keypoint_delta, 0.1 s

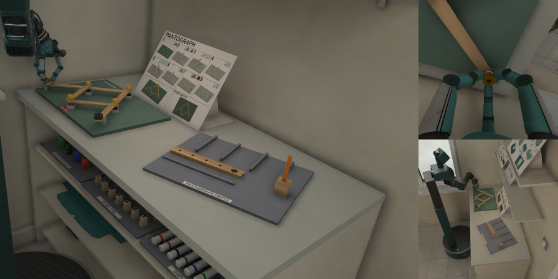R -580 550 1557, 0 100 -1, -86 0 -52, 25, tips 0 -20 153, 18 11 153, -19 11 153. Base. Camera 1393, 5 43 90, 99 -12 0

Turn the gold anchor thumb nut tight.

R500501499491500519510500483t500498500i503501499m498501500 B500500500
